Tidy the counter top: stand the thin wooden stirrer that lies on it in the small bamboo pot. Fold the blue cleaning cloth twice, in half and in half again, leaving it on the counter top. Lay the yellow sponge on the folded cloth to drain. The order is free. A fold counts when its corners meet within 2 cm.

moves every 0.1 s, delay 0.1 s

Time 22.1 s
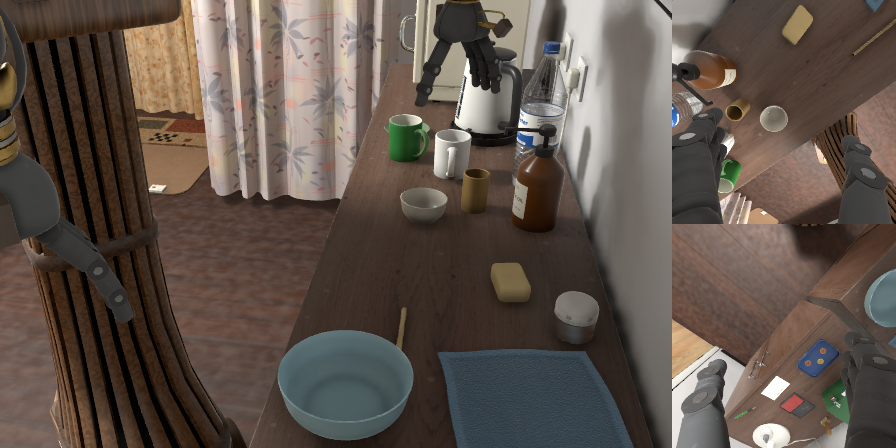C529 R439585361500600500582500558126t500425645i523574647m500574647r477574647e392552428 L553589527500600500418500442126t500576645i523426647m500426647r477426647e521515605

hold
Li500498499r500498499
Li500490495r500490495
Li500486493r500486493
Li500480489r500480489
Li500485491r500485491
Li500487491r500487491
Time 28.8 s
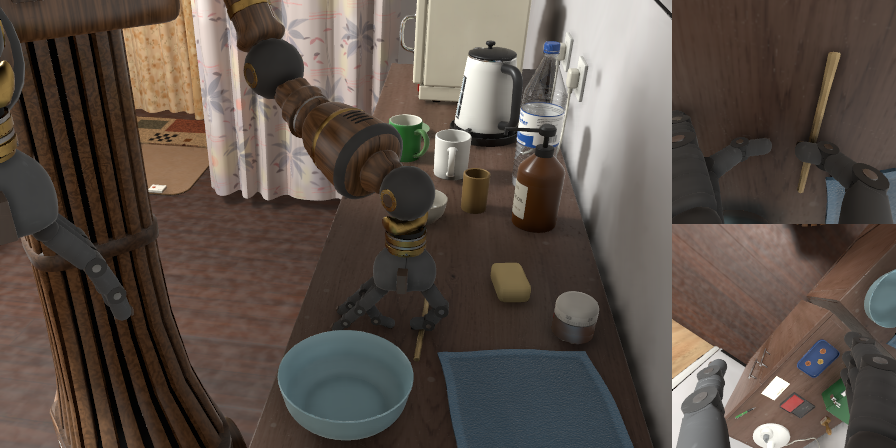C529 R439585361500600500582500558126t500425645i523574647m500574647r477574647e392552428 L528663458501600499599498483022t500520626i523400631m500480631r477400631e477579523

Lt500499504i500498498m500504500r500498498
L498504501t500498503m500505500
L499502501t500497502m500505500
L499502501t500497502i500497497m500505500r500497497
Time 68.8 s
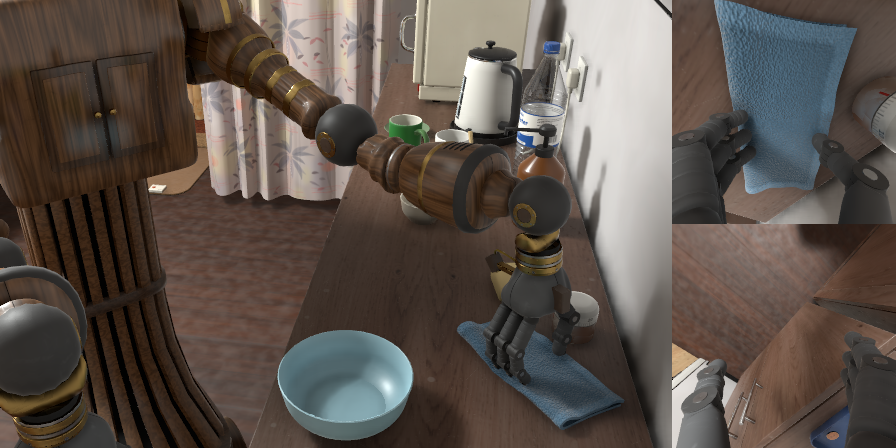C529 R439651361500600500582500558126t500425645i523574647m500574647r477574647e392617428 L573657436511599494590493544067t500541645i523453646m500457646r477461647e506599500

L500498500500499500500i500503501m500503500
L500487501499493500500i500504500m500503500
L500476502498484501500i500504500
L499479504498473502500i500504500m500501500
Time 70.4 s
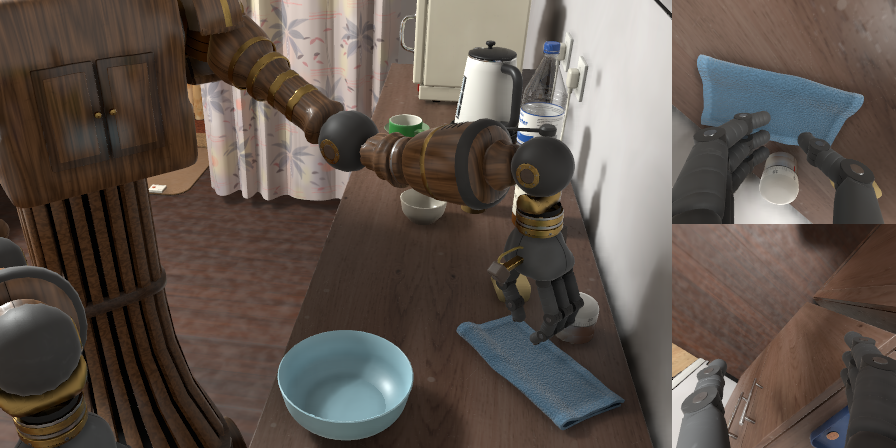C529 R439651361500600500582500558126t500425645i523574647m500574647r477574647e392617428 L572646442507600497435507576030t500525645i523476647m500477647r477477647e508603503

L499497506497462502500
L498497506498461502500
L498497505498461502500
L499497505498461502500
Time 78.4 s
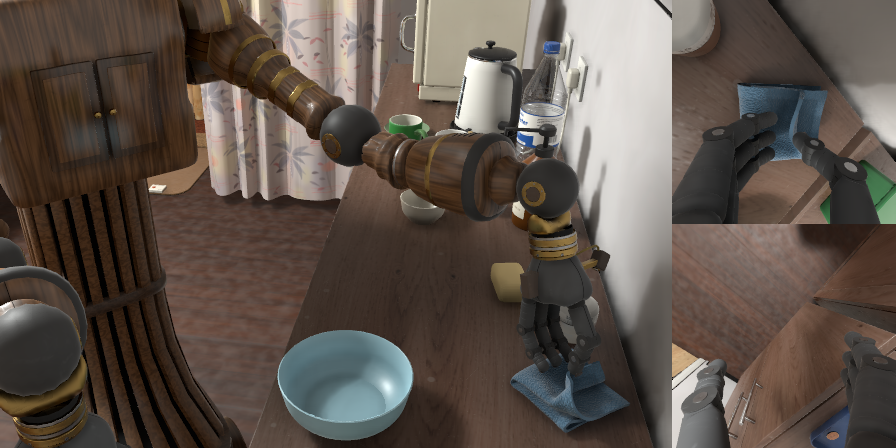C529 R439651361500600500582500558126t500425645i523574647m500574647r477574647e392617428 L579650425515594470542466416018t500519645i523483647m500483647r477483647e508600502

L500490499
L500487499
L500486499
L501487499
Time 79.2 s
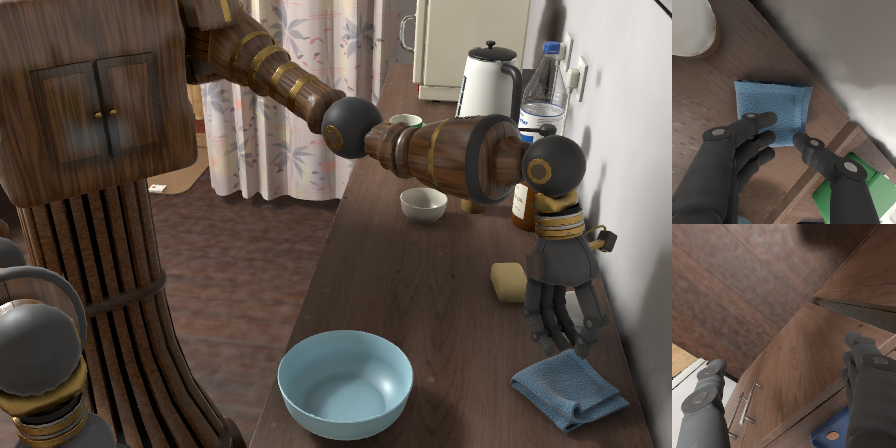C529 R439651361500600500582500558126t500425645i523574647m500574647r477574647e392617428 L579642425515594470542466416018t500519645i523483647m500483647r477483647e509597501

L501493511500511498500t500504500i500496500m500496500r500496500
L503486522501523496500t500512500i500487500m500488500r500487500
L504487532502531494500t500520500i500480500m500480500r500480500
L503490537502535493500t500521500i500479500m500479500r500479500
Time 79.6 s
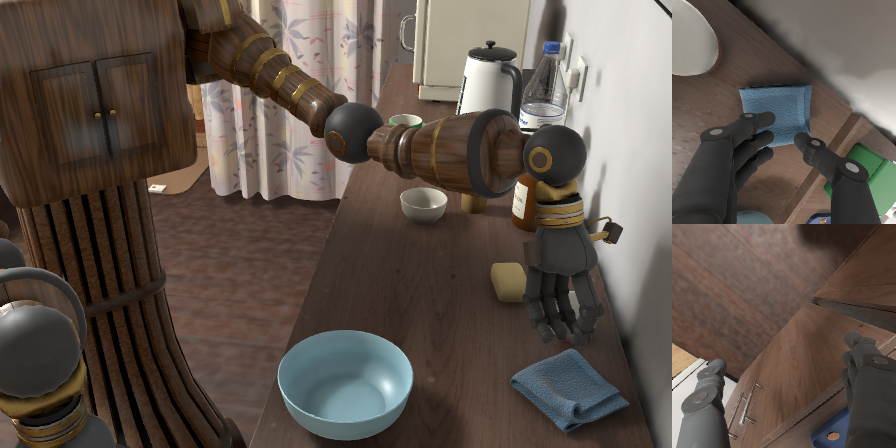C529 R439651361500600500582500558126t500425645i523574647m500574647r477574647e392617428 L580639429513594468526466410025t500522645i523479647m500479647r477479647e510600505

L501493540502537492500
L499495540501538490500
L499498541501538490500
L499501541501538489500
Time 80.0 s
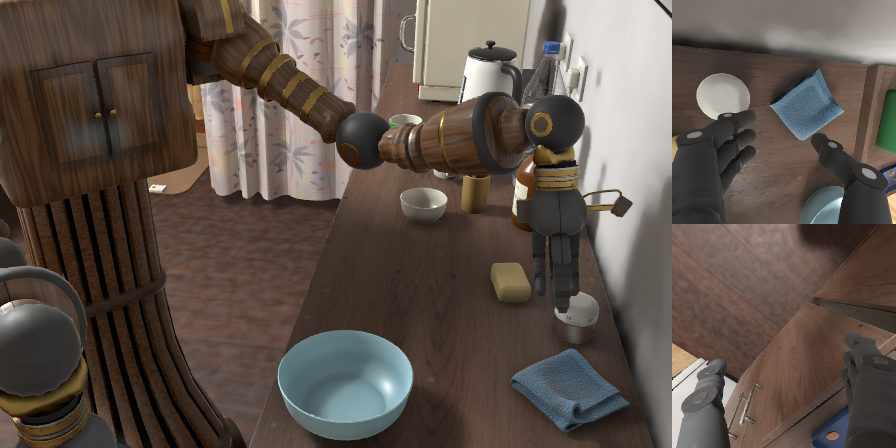C529 R439651361500600500582500558126t500425645i523574647m500574647r477574647e392617428 L580636446507593465470469410064t500541645i523460647m500459647r477460647e515610519

L498504541501537489500i500499500r500499500
L497507542501537489500
L496508541501537488500
L495510540501537488500
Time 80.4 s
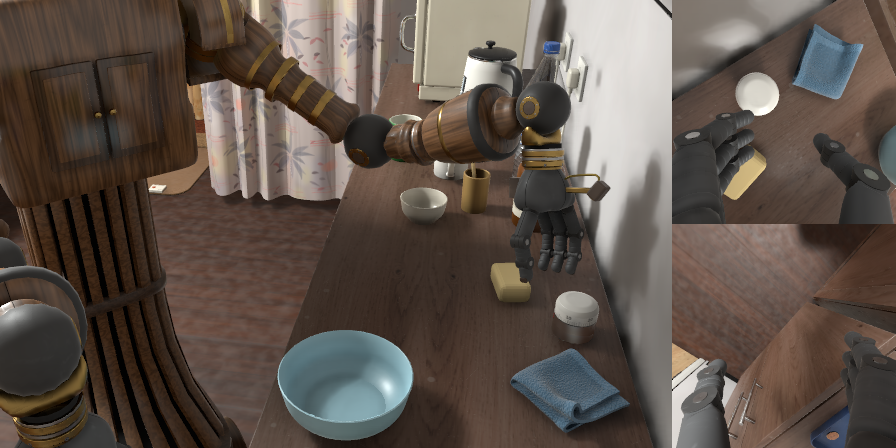C529 R439651361500600500582500558126t500425645i523574647m500574647r477574647e392617428 L579637465503593464421480442066t500543645i523459647m500459647r477459647e518617537

L495512537501534489500
L495513532501530491500
L495512525501523493500
L496510518501517496500
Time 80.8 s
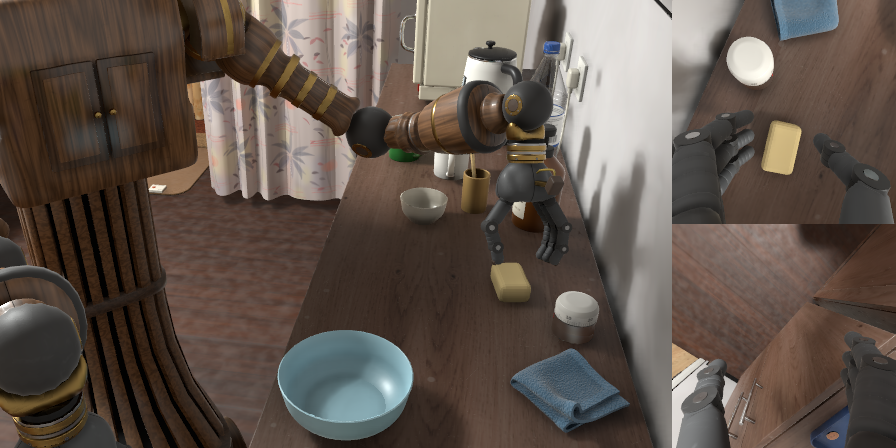C529 R439651361500600500582500558126t500425645i523574647m500574647r477574647e392617428 L577643481500593465401496489067t500543645i523458647m500459647r477458647e519619556

L498505509501509498500
L499501503
L500499500500500500500
L500499500
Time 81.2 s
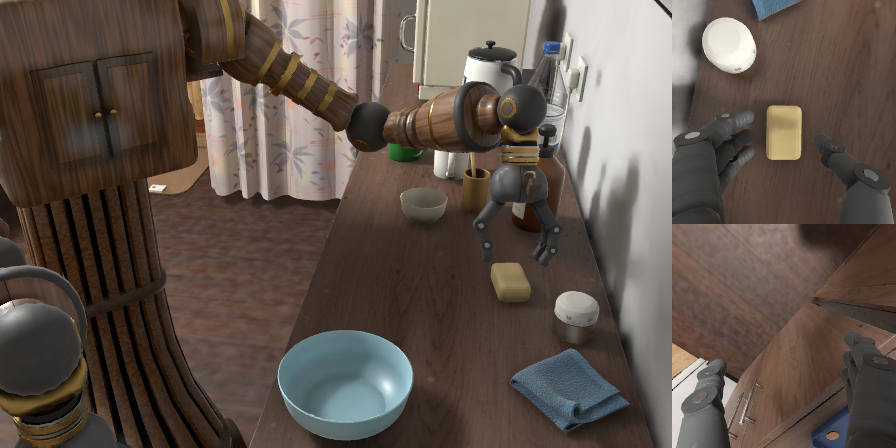C529 R439651361500600500582500558126t500425645i523574647m500574647r477574647e392617428 L576645486499594466400501505067t500543645i523458647m500459647r477458647e519619562

L500501500
L499507500500499500500
L499513500500497500500
L499518500500497501500
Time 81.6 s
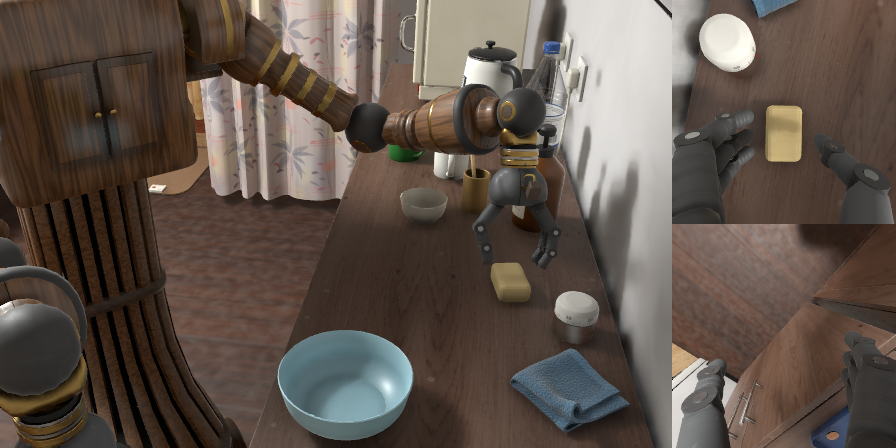C529 R439651361500600500582500558126t500425645i523574647m500574647r477574647e392617428 L576648486499594465400500504067t500543645i523458647m500459647r477458647e518620562

L499521500500497501500t500496500i500504500m500504500r500504500
L500518500t500488500i500512500m500512500r500512500
L500513500i500512500m500512500r500512500
L499507500t500488500i500512500m500512500r500512500
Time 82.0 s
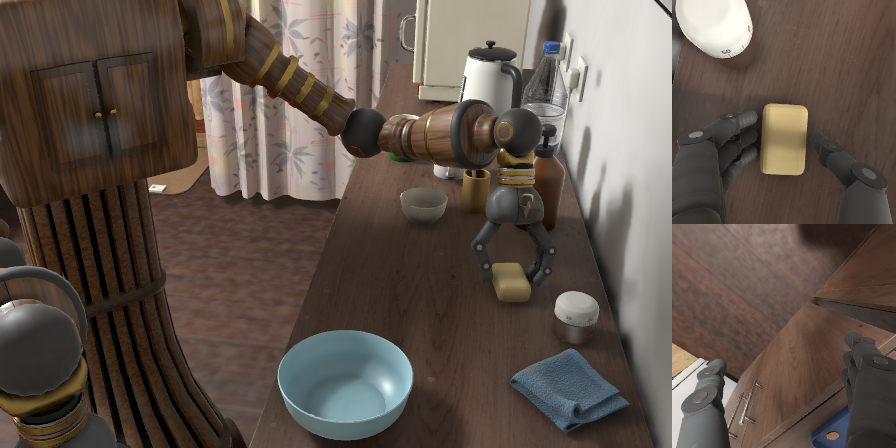C529 R439651361500600500582500558126t500425645i523574647m500574647r477574647e392617428 L576656486499594466400499501055t500537645i523465647m500465647r477465647e516623563

Lt500491500
Lt500495499i500502500m500503500r500503500
L500501500t500492498i500504499m500505499r500505499
Lt500489497i500506499m500507499r500506499
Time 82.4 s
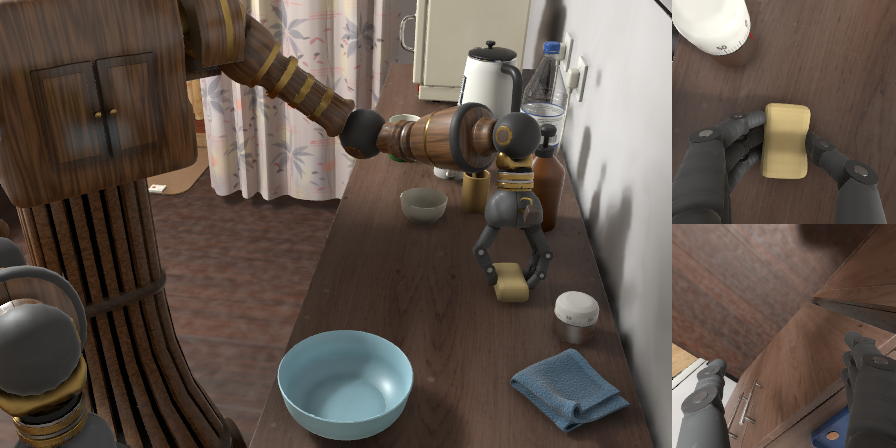C529 R439651361500600500582500558126t500425645i523574647m500574647r477574647e392617428 L575657486499594465400500501041t500530645i523471647m500471647r477471647e516623563

hold
Lr500505499
Lt500492498i500505499m500505499r500506499
L500498499m500505499
L500487493500497501500
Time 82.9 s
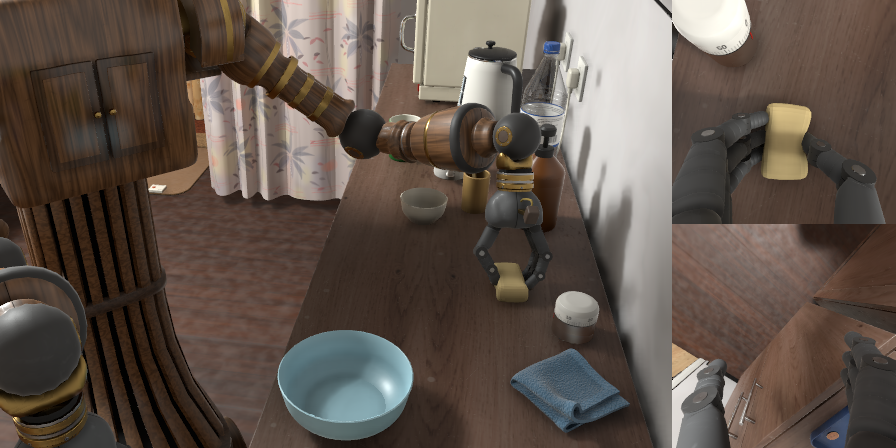C529 R439651361500600500582500558126t500425645i523574647m500574647r477574647e392617428 L575657486499594465400500501033t500525644i523475646m500474647r477474646e516624563

L501474486500494502500i500504499m500505499r500505499
L502467475500489503500t500493498i500504499
L503466466500485504500m500505499
L504471462501483505500
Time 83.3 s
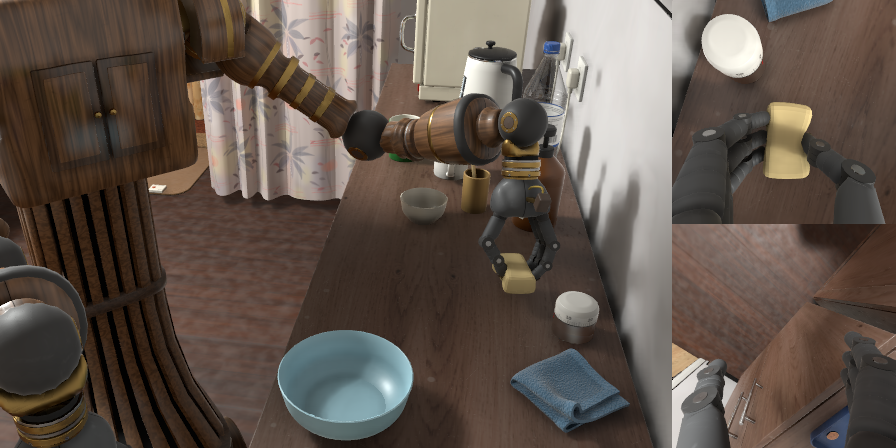C529 R439651361500600500582500558126t500425645i523574647m500574647r477574647e392617428 L576648479500594465400497491031t500525644i523476646m500476646r477476646e517622555

L504476462501483505500
L505482462501483504500
L506488463501482503500r500504499
L506493464501482502500
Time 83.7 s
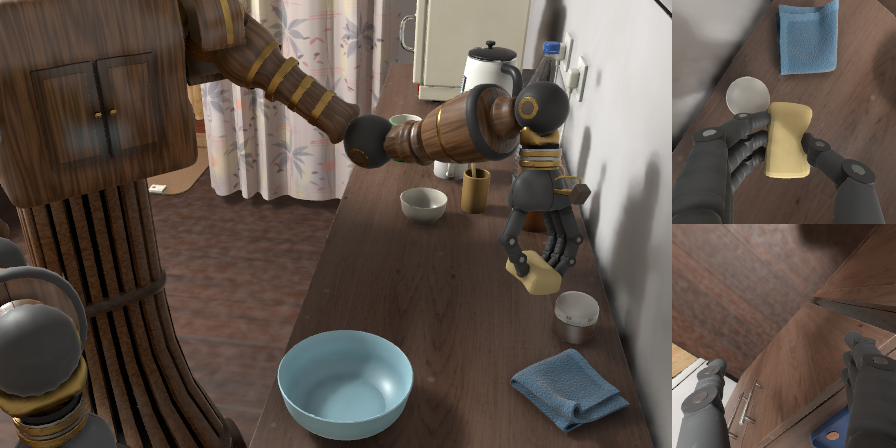C529 R439651361500600500582500558126t500425645i523574647m500574647r477574647e392617428 L578637462502594467407489465030t500524644i523477646m500476646r477476646e517615533

L507496464502482500500
L506500464502482499500
L505504464502482498500
L503508464502482497500
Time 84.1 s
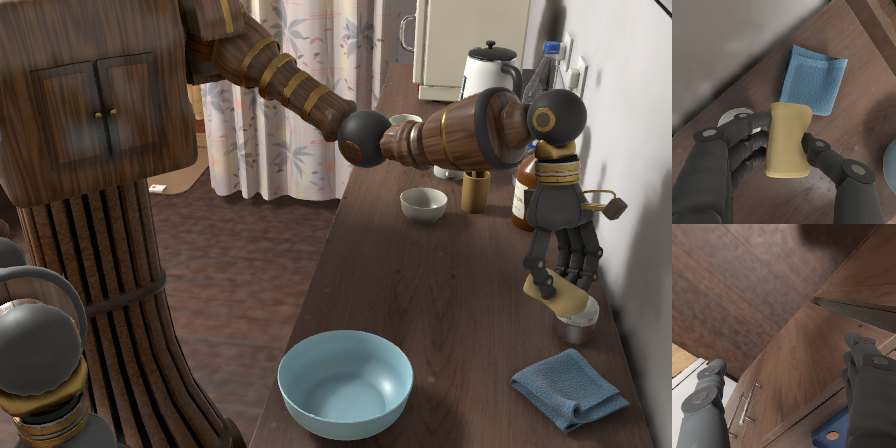C529 R439651361500600500582500558126t500425645i523574647m500574647r477574647e392617428 L582636446508595471420489441030t500524644i523477646m500476646r477476646e515607516

L501510465502482495500
L499512469502484494500
L497513472502487494500
L497511478501490494500
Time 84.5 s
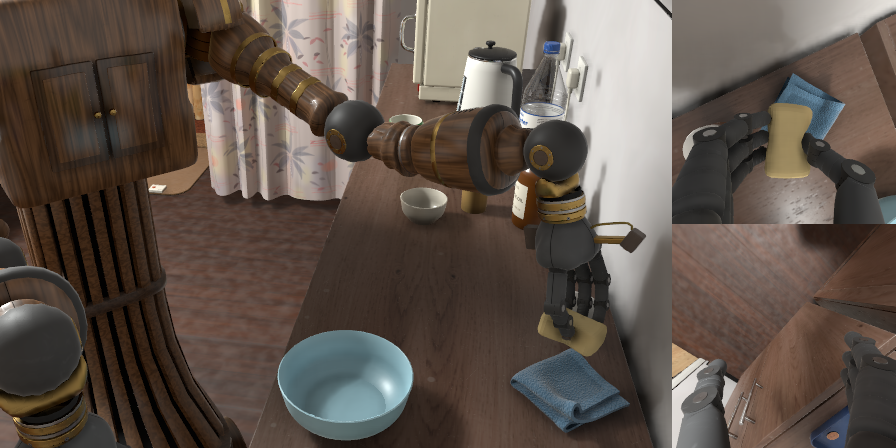C529 R439651361500600500582500558126t500425645i523574647m500574647r477574647e392617428 L582640431520595478438495422030t500524644i523477646m500476646r477476646e509598502

L497508484500493495500
L498504492500496497500
hold
hold
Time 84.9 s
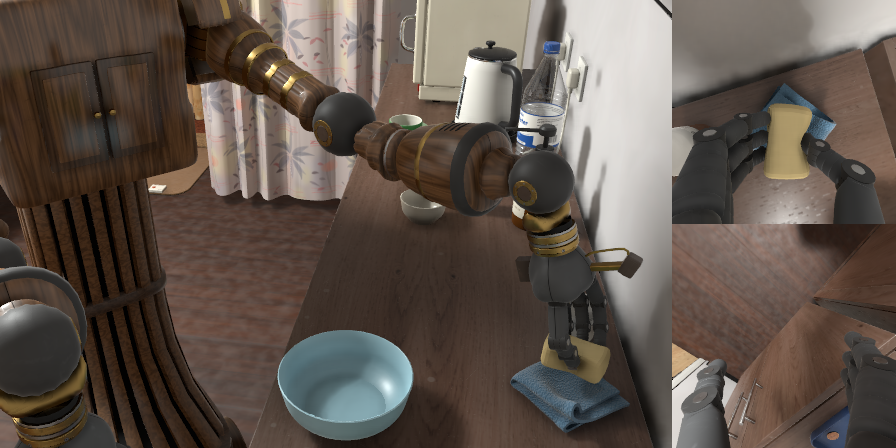C529 R439651361500600500582500558126t500425645i523574647m500574647r477574647e392617428 L581644423529594482447500415030t500524644i523477646m500476646r477476646e506593496

L500500501
L500501501
L500508500500501500500
L499514499500502500500
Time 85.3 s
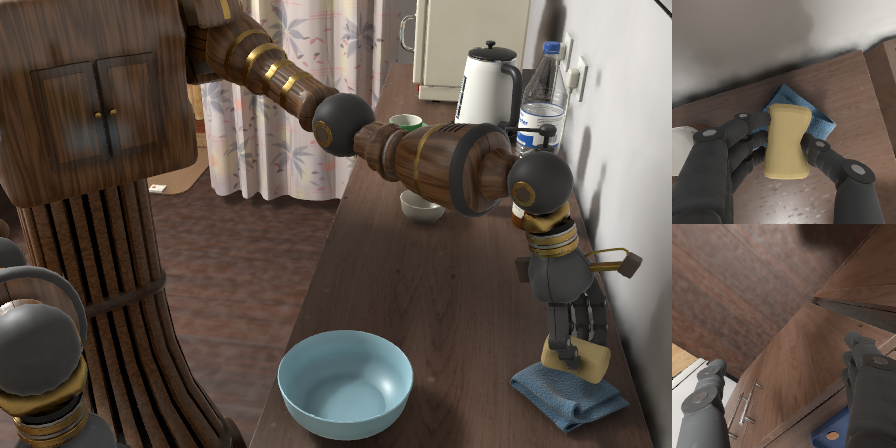C529 R439651361500600500582500558126t500425645i523574647m500574647r477574647e392617428 L581644424529594482448500415030t500524644i523477646m500476646r477476646e505594496

L499516500
L499514500
L500508500t500499500i500499500m500499500r500499500
Lt500510501i500490501m500490501r500490501
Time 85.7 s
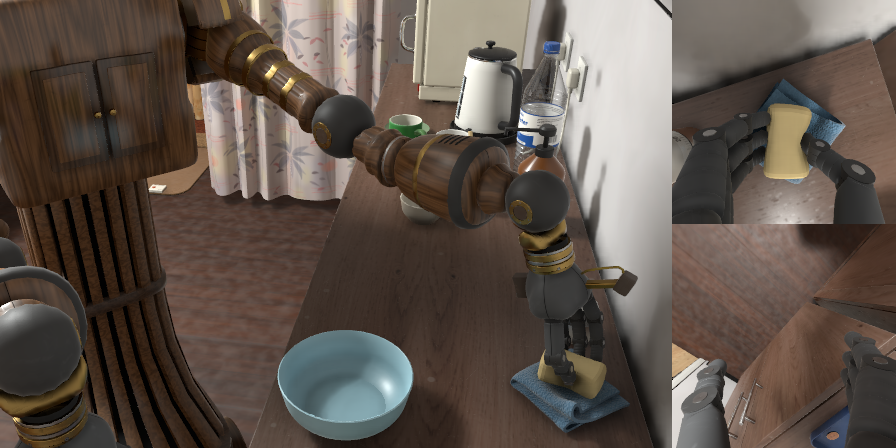C529 R439651361500600500582500558126t500425645i523574647m500574647r477574647e392617428 L581651423529594482446500416030t500524644i523477646m500476646r477476646e505594496

Lt500517500i500484500m500484500r500484500
Lt500516500i500485500m500485500r500485500
Lt500513500
Lt500506500i500496500m500496500r500496500
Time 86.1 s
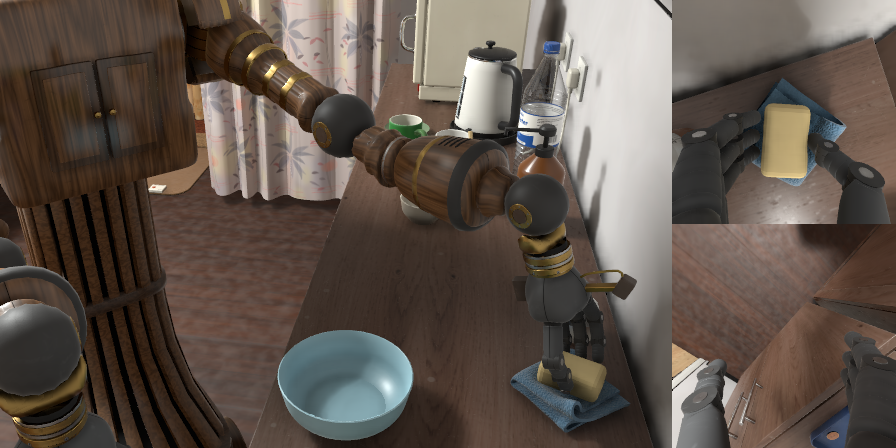C529 R439651361500600500582500558126t500425645i523574647m500574647r477574647e392617428 L581651423529594482446500416057t500537645i523463647m500463647r477463647e505594496

Lt500502500
hold
Lt500499500
hold
Lm500501500
hold
L499498500
L499487501
L498475502
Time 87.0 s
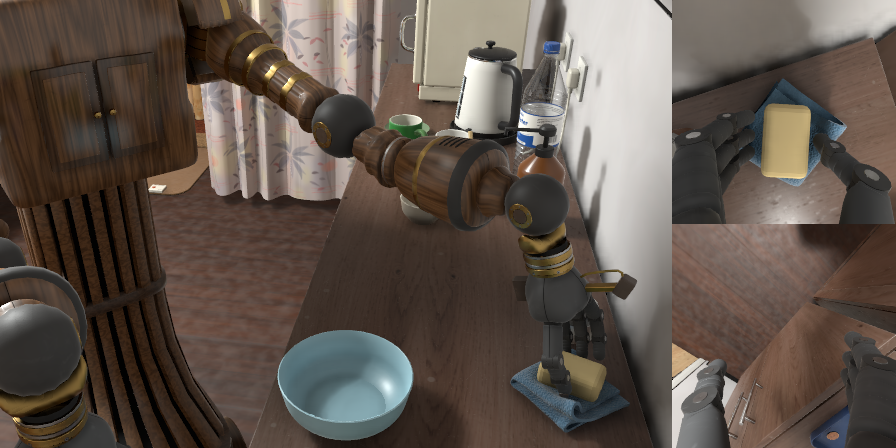C529 R439651361500600500582500558126t500425645i523574647m500574647r477574647e392617428 L581651423529594482446500416065t500542645i523460647m500460647r477459647e505594496

L495469506
L491468510500500501500
L488470513
L486474514
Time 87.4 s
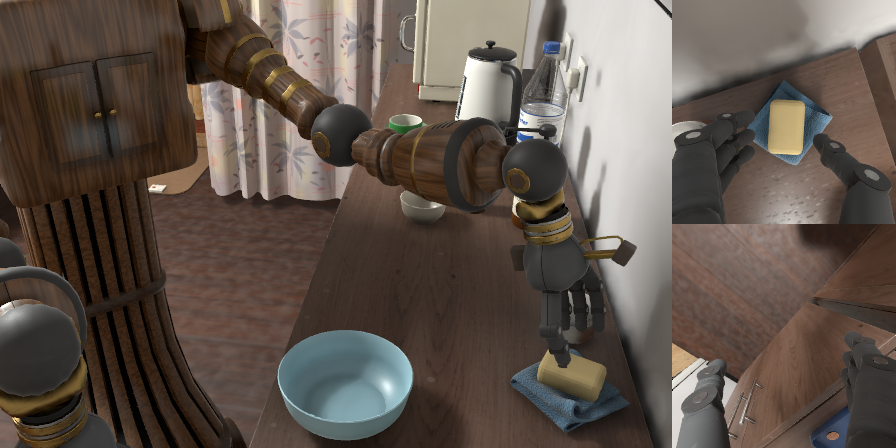C529 R439651361500600500582500558126t500425645i523574647m500574647r477574647e392617428 L579639426529594482446500416065t500542645i523460647m500460647r477459647e505599498

L485478514
L486480514
L489484512500500500500
L492489509
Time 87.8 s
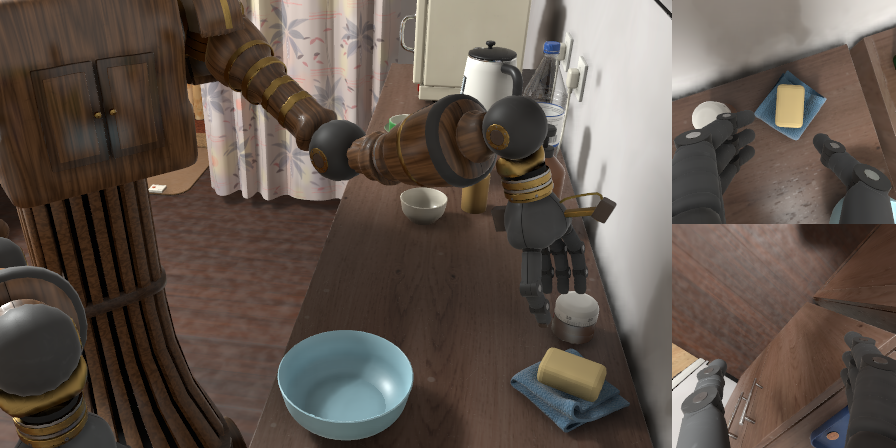C529 R439651361500600500582500558126t500425645i523574647m500574647r477574647e392617428 L573628432529594481446500416065t500542645i523460647m500460647r477459647e504607501

L496494505
hold
hold
hold
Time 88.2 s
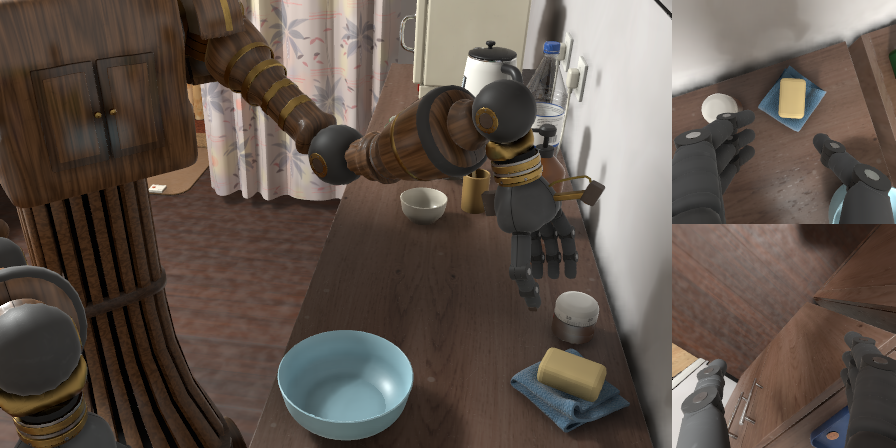C529 R439651361500600500582500558126t500425645i523574647m500574647r477574647e392617428 L571625434529594481446500416065t500542645i523460647m500460647r477459647e503609503

hold
hold
hold
hold
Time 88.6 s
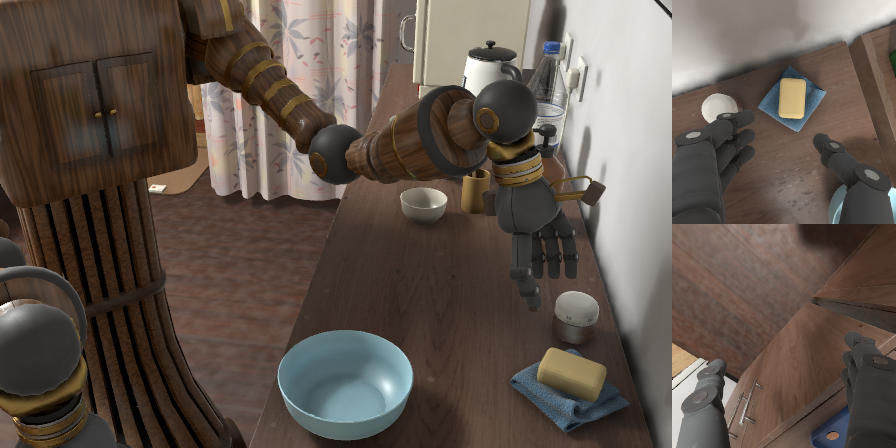C529 R439651361500600500582500558126t500425645i523574647m500574647r477574647e392617428 L571625434529594481446500416065t500542645i523460647m500460647r477459647e503609502

hold
hold
hold
hold
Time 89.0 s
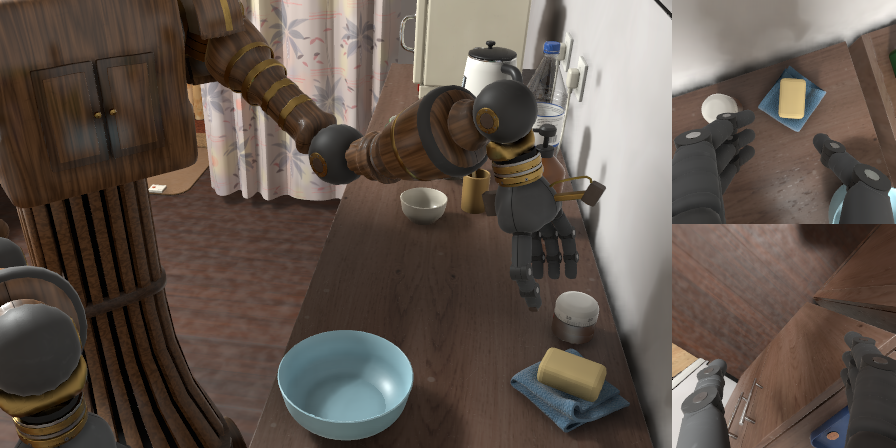C529 R439651361500600500582500558126t500425645i523574647m500574647r477574647e392617428 L571625434529594481446500416065t500542645i523460647m500460647r477459647e503609502

done
